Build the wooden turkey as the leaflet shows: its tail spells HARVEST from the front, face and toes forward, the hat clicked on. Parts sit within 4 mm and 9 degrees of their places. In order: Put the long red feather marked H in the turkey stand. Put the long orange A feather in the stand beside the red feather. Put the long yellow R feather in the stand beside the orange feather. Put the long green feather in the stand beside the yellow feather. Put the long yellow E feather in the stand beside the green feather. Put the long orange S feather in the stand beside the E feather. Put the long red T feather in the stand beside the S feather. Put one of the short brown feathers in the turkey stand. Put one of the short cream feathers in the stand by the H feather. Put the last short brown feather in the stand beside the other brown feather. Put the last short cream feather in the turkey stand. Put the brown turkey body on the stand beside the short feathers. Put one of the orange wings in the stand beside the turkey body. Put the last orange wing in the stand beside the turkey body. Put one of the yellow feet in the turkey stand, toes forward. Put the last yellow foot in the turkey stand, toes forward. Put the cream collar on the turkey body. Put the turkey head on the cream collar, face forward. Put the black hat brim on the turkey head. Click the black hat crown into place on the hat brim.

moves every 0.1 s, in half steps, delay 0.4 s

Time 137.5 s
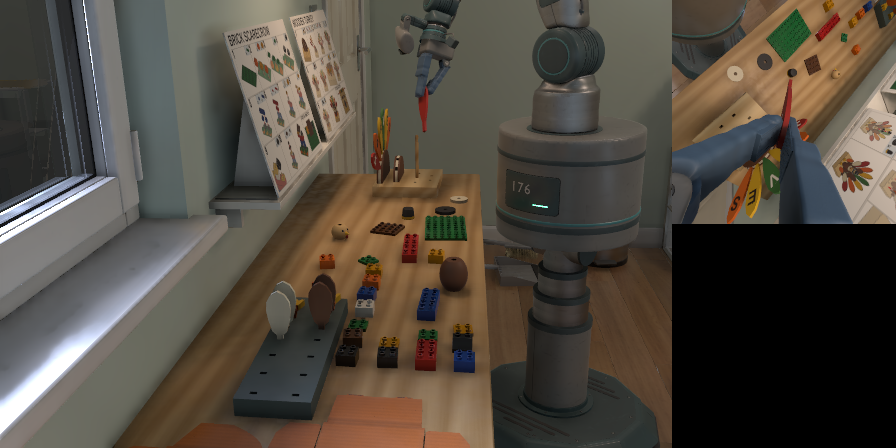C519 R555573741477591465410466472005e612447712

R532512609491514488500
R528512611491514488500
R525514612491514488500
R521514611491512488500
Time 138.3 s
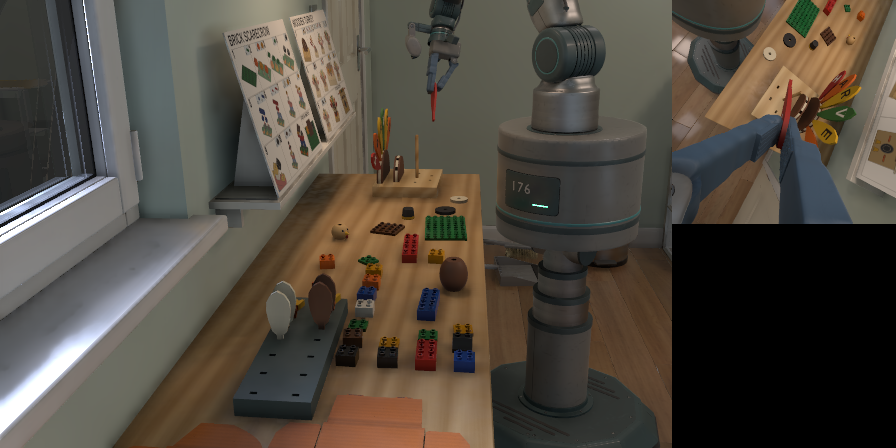C519 R568577787482588455403478496005e608464745

R465528580493512489500
R444532564493512489500
R430536549492512490500
R424542528494510491500
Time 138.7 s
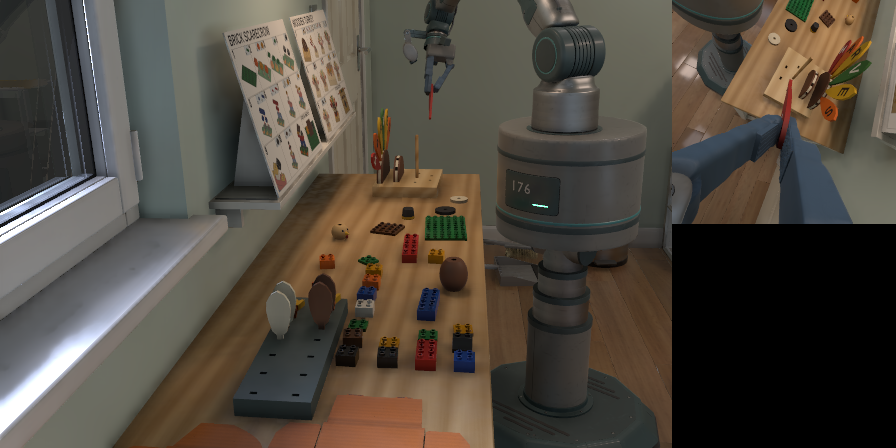C519 R567582809484586451401486506005e605482762

R433542510495510492500
R458528500499506494500
R483510497
R498498496500500500500
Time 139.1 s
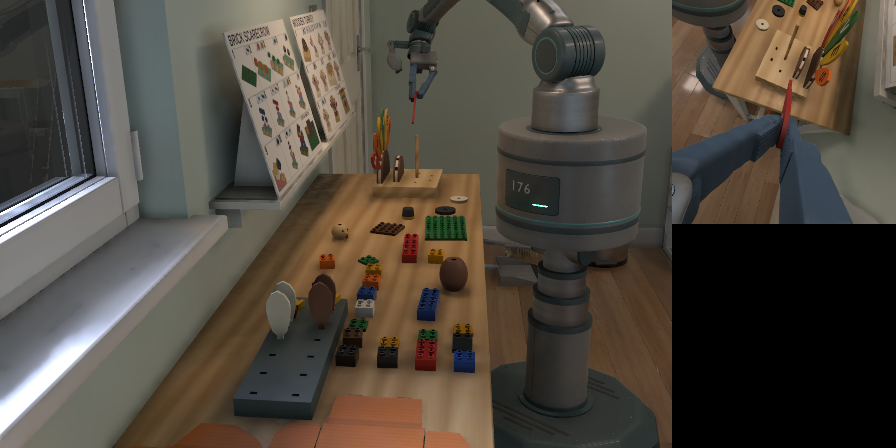C519 R555590821486584447401494515005e597503772

hold
hold
hold
hold
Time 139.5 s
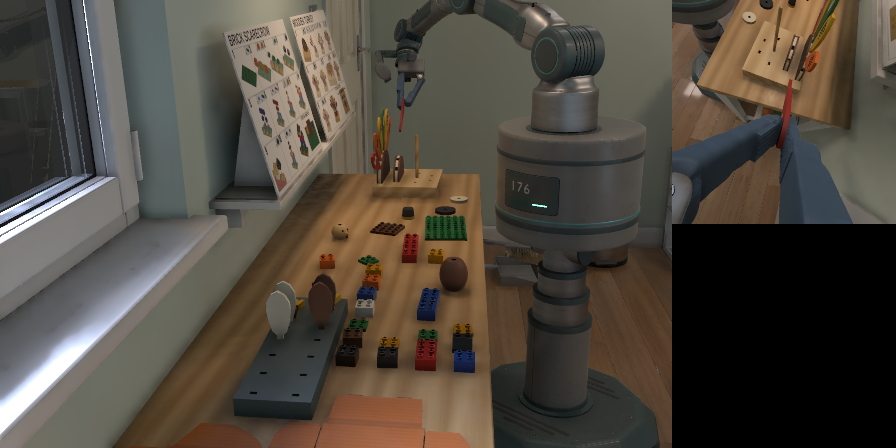C519 R549593821487584447402496518005e594509773

R499498494
R498498492
hold
R501496494
hold
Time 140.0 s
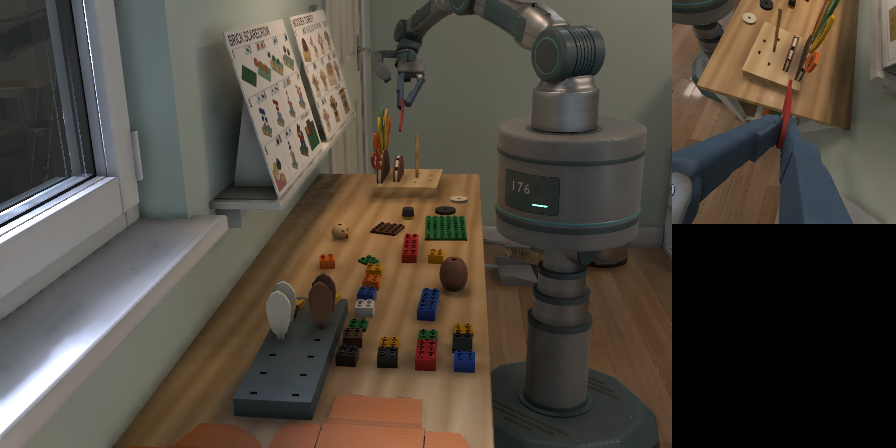C519 R549594821487583446402496518005e594509773

hold
R486508492499502497500
R476520485499504497500
R474522484
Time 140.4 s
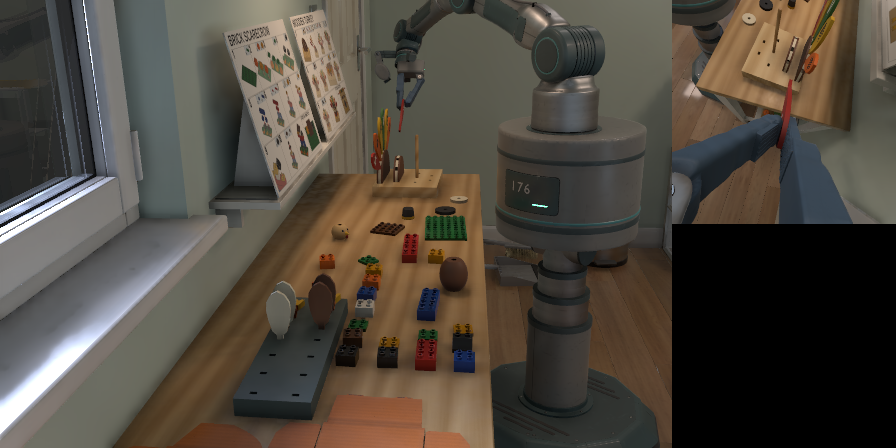C519 R549594820487583446402496518005e594508773

R487512487498502499500
R494504491
hold
hold
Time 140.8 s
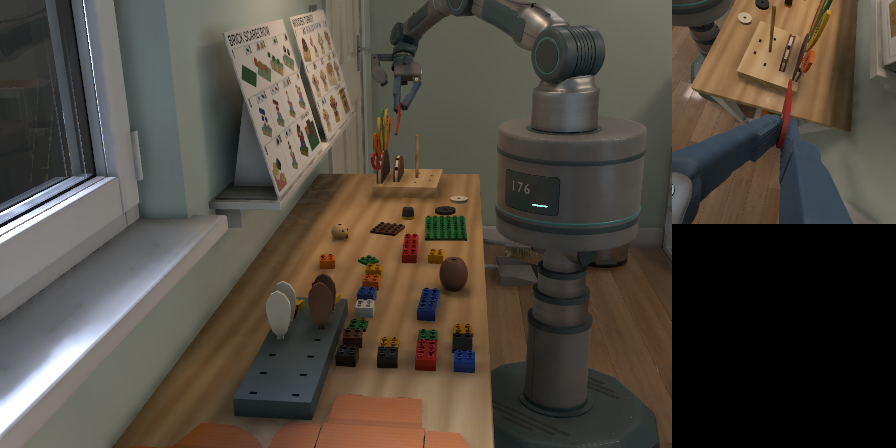C519 R545597819487583446402498519005e591510772

hold
R497500493
R492506490
R485516479
R481526470501502498500
